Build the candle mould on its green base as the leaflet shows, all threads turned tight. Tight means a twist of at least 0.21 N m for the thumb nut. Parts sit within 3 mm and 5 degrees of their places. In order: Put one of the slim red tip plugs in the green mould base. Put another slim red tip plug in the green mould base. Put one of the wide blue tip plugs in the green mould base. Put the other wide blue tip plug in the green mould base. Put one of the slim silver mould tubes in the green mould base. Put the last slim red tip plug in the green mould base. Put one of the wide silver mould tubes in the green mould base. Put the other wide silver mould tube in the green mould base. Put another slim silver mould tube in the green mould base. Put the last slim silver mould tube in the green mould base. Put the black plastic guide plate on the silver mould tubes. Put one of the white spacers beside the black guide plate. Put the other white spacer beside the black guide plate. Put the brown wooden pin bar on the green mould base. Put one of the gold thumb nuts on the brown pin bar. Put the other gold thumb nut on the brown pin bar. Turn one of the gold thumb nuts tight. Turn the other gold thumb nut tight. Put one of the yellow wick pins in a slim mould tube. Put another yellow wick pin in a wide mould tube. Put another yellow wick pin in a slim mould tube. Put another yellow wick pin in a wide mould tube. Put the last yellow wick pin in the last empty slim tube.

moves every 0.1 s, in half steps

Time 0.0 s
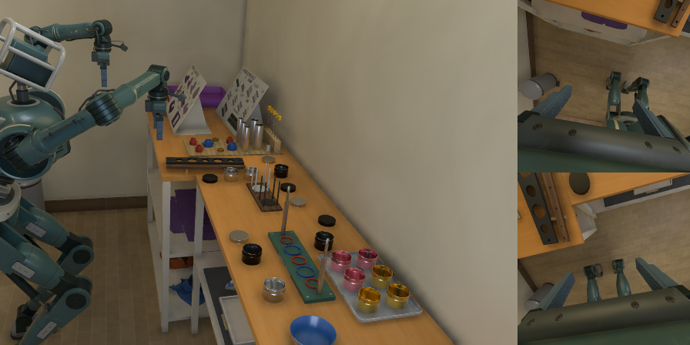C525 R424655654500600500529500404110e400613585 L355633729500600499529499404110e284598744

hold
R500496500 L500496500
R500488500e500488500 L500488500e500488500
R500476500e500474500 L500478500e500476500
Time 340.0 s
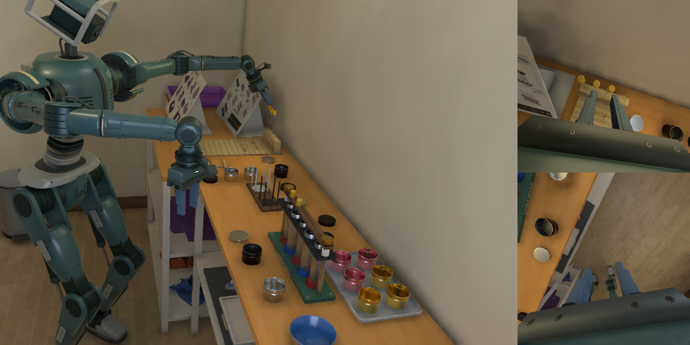C525 R470655520501600501450501413042e394599520 L529653782552582524540501408024e428610747

B475519475
B481514482
B491507492
B493507492
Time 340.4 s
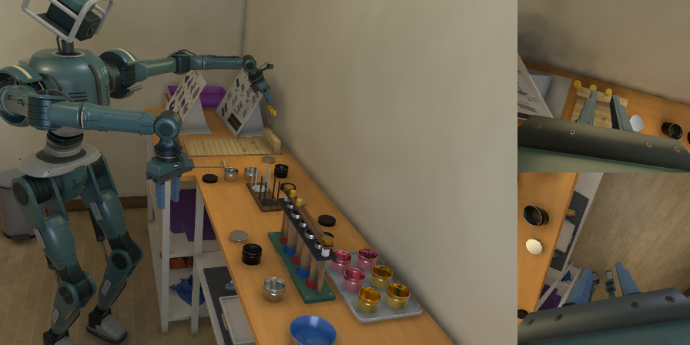C525 R459654524501600500446501416042e383599527 L531653782554582520535500406024e429610752

B487514484
B480520477
B479521477
B485515484
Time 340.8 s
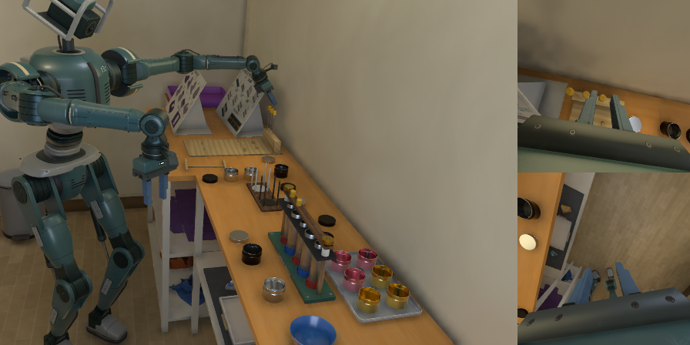C525 R448653528501600500441501419042e373599535 L536653782555582517530500404024e432610757

hold
hold
hold
hold
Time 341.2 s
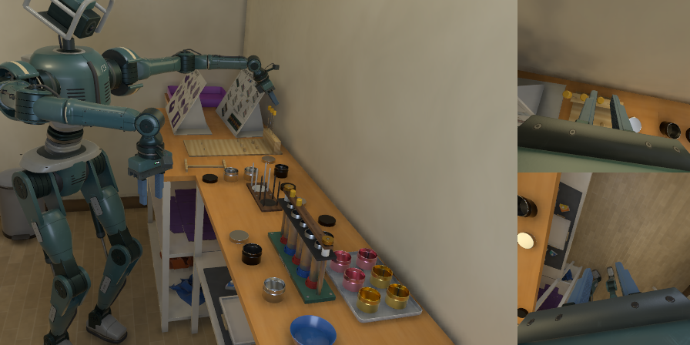C525 R447654528501600501440501420042e371599536 L537653781555582517528500404024e433610758

hold
hold
hold
L500514500
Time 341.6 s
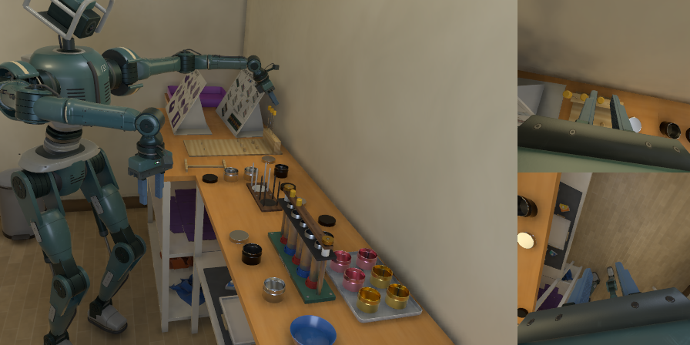C525 R447654529501600500440501420042e371599536 L537653781555582517528500404024e433610758

L501530502
L501538502
L501538502
L498538501498500501500
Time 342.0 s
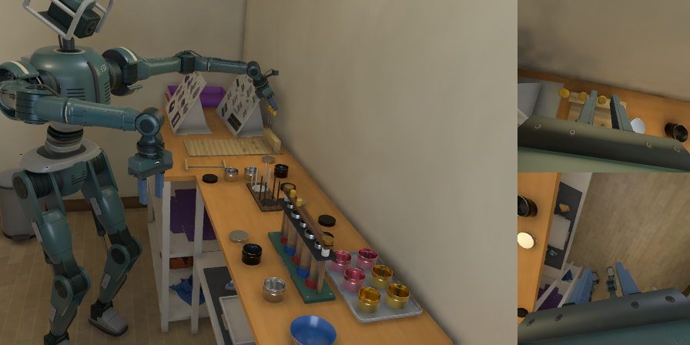C525 R447654529501600500440501420042e371599537 L537660781555582517529500404024e433611758

L497532499
L500518500
L500506500
hold
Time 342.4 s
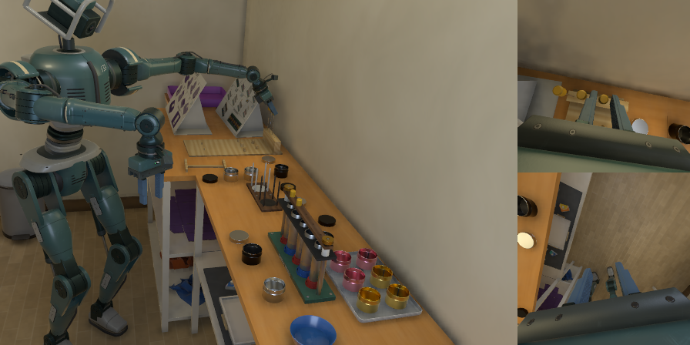C525 R447654529501600500440501420042e371599537 L537665781555582516529500404024e434612758

L500500500500500500475
hold
L500500500
hold
